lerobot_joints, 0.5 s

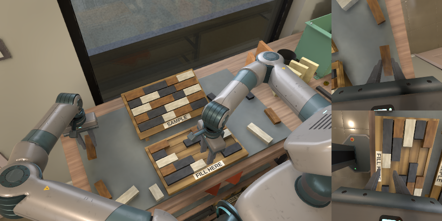R joints 85 16 -89 131 -94 92 30, 383 -5 89, 0 0 -100, 99 -11 0, 46. L joints 103 51 -114 87 99 -76 25, 657 399 87, 0 0 -100, 14 99 0, 33. Torso joints 639. Base. Camera 13 346 957, 58 -28 -77, -45 -89 -2
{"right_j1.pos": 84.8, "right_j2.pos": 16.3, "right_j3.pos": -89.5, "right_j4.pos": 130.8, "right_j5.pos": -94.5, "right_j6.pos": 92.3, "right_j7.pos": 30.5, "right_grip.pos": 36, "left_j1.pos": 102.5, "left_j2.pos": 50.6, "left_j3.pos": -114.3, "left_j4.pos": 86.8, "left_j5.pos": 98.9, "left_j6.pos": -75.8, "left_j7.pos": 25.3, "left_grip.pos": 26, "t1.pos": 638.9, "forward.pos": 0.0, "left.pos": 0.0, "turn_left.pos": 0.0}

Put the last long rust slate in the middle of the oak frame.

{"right_j1.pos": 85.4, "right_j2.pos": 35.9, "right_j3.pos": -88.5, "right_j4.pos": 134.0, "right_j5.pos": -93.7, "right_j6.pos": 91.9, "right_j7.pos": 36.9, "right_grip.pos": 38, "left_j1.pos": 103.3, "left_j2.pos": 47.1, "left_j3.pos": -112.4, "left_j4.pos": 104.5, "left_j5.pos": 95.9, "left_j6.pos": -75.6, "left_j7.pos": 21.6, "left_grip.pos": 0, "t1.pos": 639.5, "forward.pos": 0.1, "left.pos": 0.1, "turn_left.pos": 0.0}
